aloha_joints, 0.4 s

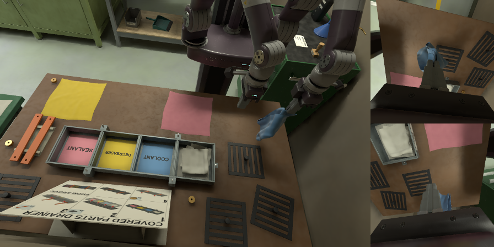R joints -28 17 26 81 0 56 -61, 438 13 272, 1 0 -100, -100 1 -1, 0. L joints 2 15 13 103 0 49 -92, 433 204 271, 0 0 -100, 100 0 0, 2. Torso joints 807. Base. Camera 890 -208 812, -53 2 -85, -9 99 8
[0.040, 0.255, 0.230, 1.806, 0.000, 0.847, -1.608, 0.02, -0.492, 0.293, 0.452, 1.406, -0.002, 0.979, -1.071, 0.00, 0.807, 0.000, 0.000, 0.000]

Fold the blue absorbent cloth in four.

[0.040, 0.256, 0.230, 1.805, 0.000, 0.848, -1.608, 0.01, -0.492, 0.293, 0.452, 1.406, -0.002, 0.979, -1.071, 0.00, 0.807, 0.000, 0.000, 0.000]
